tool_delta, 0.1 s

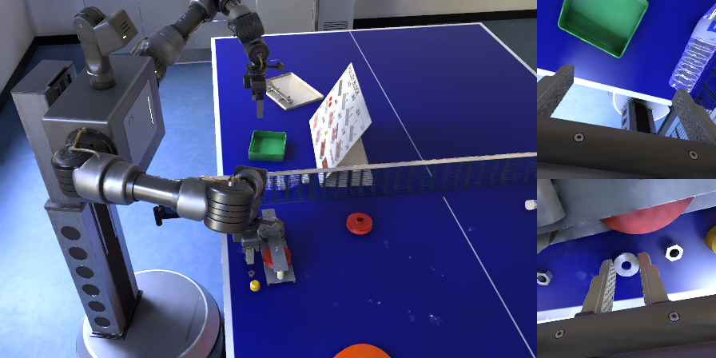R -71 1135 1045, 0 100 0, 15 0 -99, 27. L -50 923 1548, -1 100 0, 15 0 -99, 110. Camera 1160, -1 63 78, 100 1 0

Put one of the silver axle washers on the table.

R500500512500501500492 L500500500
